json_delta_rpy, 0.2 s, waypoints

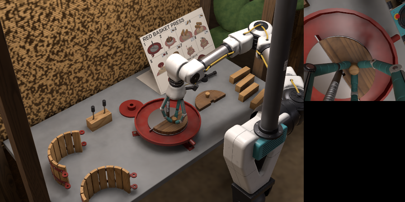R 477 -46 94, 1 2 -100, -51 86 1, 16, tips 0 -15 199, 12 7 199, -13 8 199. Base. Camera -540 884 1422, 59 -47 -66, -63 -78 -1

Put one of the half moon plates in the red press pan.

{"arm": {"position": {"x": 0.1, "y": -0.3, "z": -0.1}, "rotation": {"roll": 0.0, "pitch": -0.1, "yaw": 0.0}, "grip": 0.11, "thumb": {"thumb_x": 0.0, "thumb_y": -1.8, "thumb_z": 0.1}, "index": {"index_x": 1.5, "index_y": 1.5, "index_z": 0.3}, "middle": {"middle_x": -1.7, "middle_y": 1.3, "middle_z": 0.4}}, "base": {"forward": 0.0, "left": -0.1, "turn_left": 0.0}}
